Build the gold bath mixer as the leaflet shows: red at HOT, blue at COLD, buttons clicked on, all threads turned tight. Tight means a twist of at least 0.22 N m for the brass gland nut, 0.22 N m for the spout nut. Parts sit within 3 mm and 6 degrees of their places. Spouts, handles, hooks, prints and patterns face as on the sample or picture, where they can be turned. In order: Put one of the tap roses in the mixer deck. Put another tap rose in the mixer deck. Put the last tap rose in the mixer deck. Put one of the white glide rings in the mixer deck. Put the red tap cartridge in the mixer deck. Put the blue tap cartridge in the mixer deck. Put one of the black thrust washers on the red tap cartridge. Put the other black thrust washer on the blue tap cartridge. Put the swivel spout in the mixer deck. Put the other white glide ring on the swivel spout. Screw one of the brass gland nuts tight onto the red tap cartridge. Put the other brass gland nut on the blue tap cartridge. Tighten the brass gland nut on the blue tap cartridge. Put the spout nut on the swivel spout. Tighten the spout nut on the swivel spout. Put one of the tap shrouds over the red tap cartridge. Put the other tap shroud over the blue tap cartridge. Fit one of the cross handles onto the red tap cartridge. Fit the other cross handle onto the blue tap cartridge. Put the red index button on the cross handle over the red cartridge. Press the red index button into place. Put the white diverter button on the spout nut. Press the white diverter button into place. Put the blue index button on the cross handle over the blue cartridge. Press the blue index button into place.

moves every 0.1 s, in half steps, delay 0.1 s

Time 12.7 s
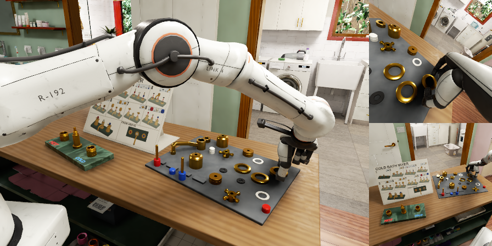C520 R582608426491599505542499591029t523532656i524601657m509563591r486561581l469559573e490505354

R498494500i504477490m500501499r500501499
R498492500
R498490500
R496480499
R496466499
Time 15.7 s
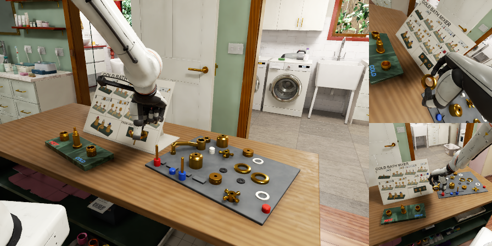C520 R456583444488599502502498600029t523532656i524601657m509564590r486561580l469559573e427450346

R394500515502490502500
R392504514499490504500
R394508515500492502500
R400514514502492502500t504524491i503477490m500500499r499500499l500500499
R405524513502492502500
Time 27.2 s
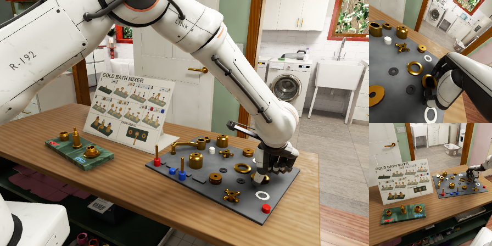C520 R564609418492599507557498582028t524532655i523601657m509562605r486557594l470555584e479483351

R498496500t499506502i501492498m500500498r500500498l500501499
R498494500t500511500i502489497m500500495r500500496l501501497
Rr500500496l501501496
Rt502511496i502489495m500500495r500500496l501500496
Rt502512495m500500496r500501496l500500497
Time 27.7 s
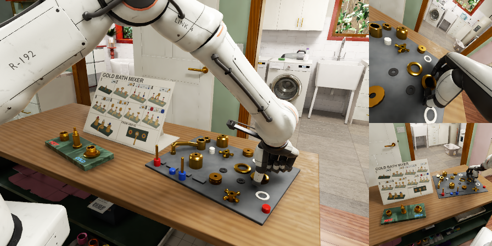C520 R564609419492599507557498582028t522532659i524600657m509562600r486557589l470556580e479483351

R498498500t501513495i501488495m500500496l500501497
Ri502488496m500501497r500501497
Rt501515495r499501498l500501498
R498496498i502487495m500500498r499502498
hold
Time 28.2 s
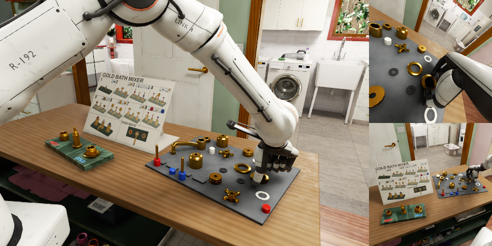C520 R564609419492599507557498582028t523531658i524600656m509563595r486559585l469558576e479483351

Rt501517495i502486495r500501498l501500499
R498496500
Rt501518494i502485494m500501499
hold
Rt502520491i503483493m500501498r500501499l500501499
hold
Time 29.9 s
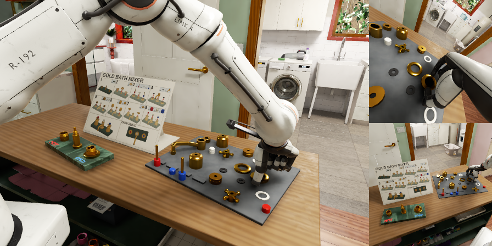C520 R564608418492599508557498582029t523532657i524600657m509564590r485561580l469559573e478483351

R498488500
R496474499
R494456499
R485436503
R470424507498498500500
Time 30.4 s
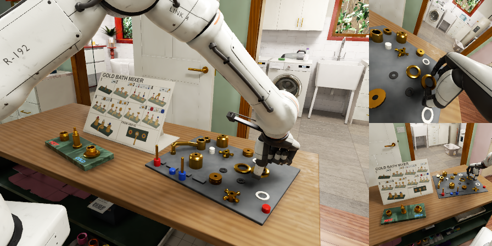C520 R562599419492599508557498582029t523532657i524600657m509564590r485561580l469559573e475478349

R445422514498494500500
R424430520500492502500
R408448524500490502500
R402464527500488502500
R395478529500486502500
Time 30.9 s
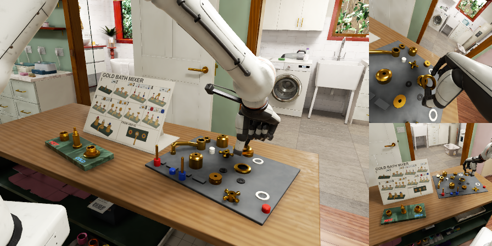C520 R542583424493599507551498586029t523532657i524600657m509564590r485561580l469559573e459463348

R393486529500484502500
R393494529500484502500
R391496529501484504500
R393498529501484504500
R395498529500484502500
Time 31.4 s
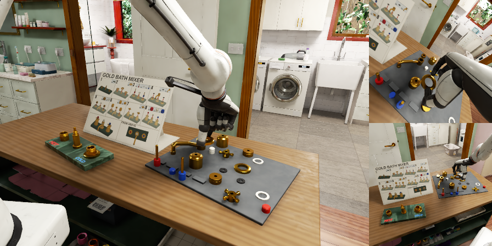C520 R514582432491599506538498592029t523532657i524600657m509564590r485561580l469559573e446456347

R393498529500484502500
R395498529502484502500
R397498528501482504500
R395498527499482504500
R397498528500484502500
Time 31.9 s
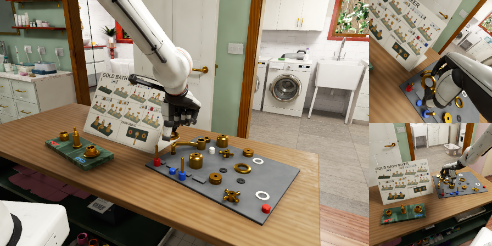C520 R485581440490599504524499597029t523532657i524600657m509564590r485561580l469559573e435452347

R393498529502482502500
R395498529502482502500
R395498529502484502500
R395498527501484504500
R395496527501484504500
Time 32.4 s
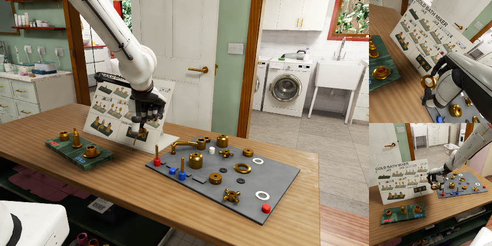C520 R456582448489599502508499600029t523532657i524600657m509564590r485561580l469559573e427450347

R395496529502484502500
R395496529502484502500
R397496528502484502500
R397496530502486502500
R397498530502488502500
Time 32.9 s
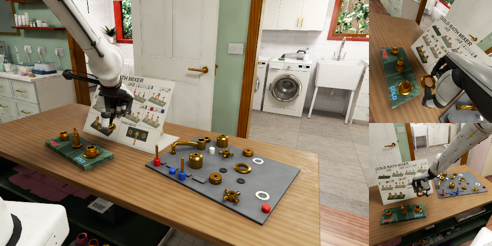C520 R427581456488599500493499600029t523532657i524600657m509564590r485561580l469559573e420450349

R397496528502488502500
R397496528502488502500
R408496526502490502500
R426500520499494504500
R447502515502496502500
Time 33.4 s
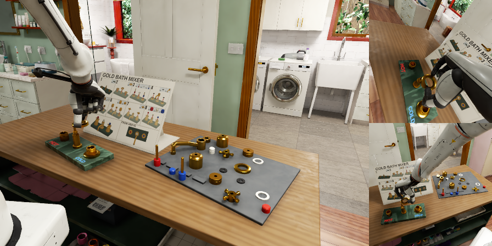C520 R401582463488599498484499599029t523532657i524600657m509564590r485561580l469559573e414451354

R476500507
hold
hold
R502496498500500502500
hold
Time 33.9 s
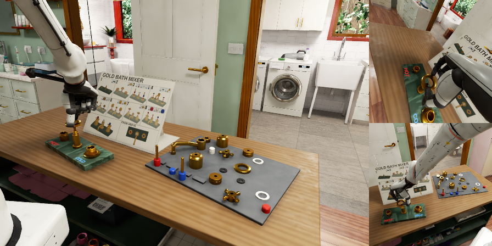C520 R398582465487599499483499598029t523532657i524600657m509564590r485561580l469559573e413452355

hold
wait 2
R503498497
R505498497
Rt503524490i503478490l501501499
hold
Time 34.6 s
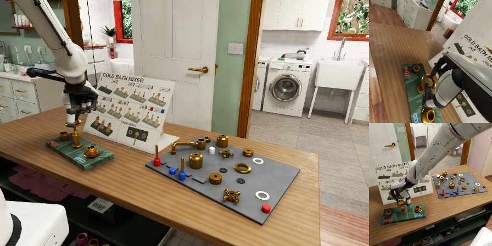C520 R398582464487599499483499598029t523532657i524600657m509564590r485561580l469559573e414452355

hold
R502506498
R503516497500500502500
R503530497
R502540498
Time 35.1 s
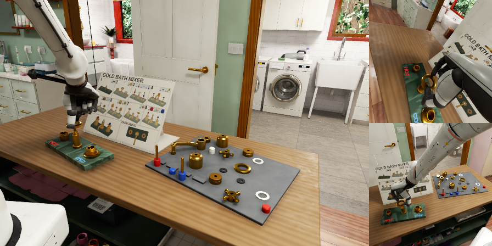C520 R398585464486599499483499598029t524532657i523600657m509564590r485561579l469560572e414453358

R500544498
R500540498
R500536498
R500534498
R500530498
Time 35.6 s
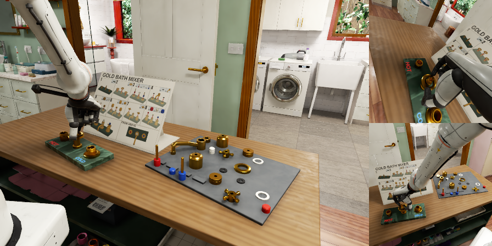C520 R398597464486599498483499598029t525532657i523600657m509564590r485561579l469560572e414457366

R500526498
R500514498
hold
hold
hold
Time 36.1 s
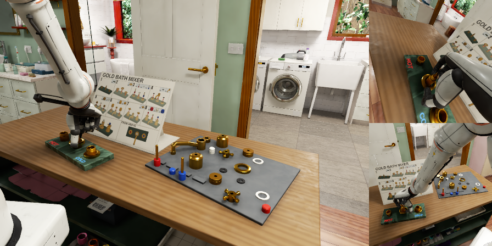C520 R398601464486599499483499598029t525532657i523600657m509564590r485561579l469560572e415458369

R502498498
R500502498
R500506498
R500508498
R500508498
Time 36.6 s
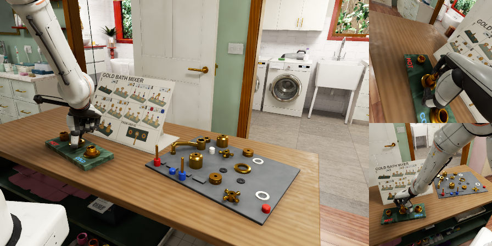C520 R398603465486599499483499598029t525532657i523600657m509564590r485561579l469560572e415459370

R501508496
R500508498
R500508498
R500508498
R500506498
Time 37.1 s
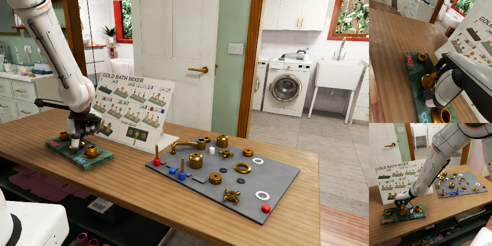C520 R398606464486599499483499598029t525532657i523600657m509564590r485561579l469560572e415460372

hold
R500498498
hold
hold
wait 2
R500496498t500520493i503481492
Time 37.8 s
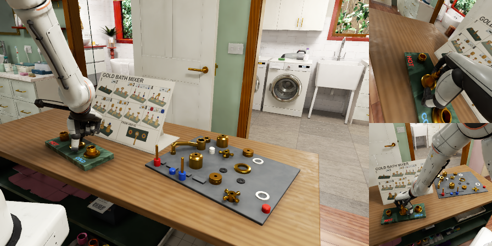C520 R398606465486599499483499598029t525532657i523600657m509564590r485561579l469560572e415461372

Rt500508498i501493498
R500496498t500500501i500501500l500500501
R500494498t499499503l500500501
R500492498t499498504i500502501l501500500
R500490498t498496506i498505507m500499502r500499502l501499501
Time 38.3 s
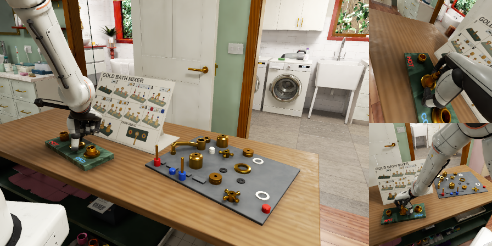C520 R398605465486599499483499598031t524530660i523601657m509564590r485561580l468560573e415460371

R502476498t496499502m500499508r500500505l500499502
R503458497t496499500m500499508r500499506l501498504
R501436496m500500509r500499504l501497508
R503424497t500499500i500499500m500500508r501496506l501499505
R522428495500502500500t502500500r501497505l500501504
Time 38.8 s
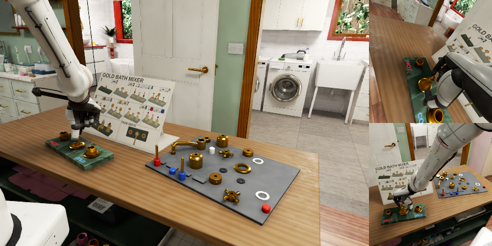C520 R398592464486599499483498598034t520528662i522606664m509562602r486558587l469556580e414455362

R545442490500506500500t502500500m500500503r500498505l501500502
R574468482498510500500
R597488479498512500500r500500502l500499502
R608500475500514500500m500500501r500501502l500499502
R608502475500516500500
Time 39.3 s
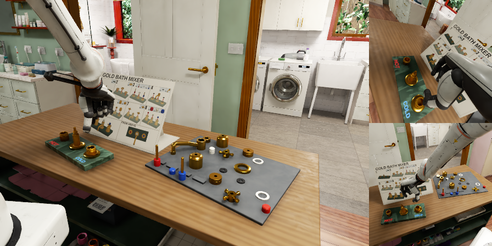C520 R419584460486599501492498600034t522528662i522605664m509562605r486557593l469556584e419451353

R608502475498518498500l501499501
R608502475498520498500
R606502475500520498500
R608500475500520498500
R606500477498522498500
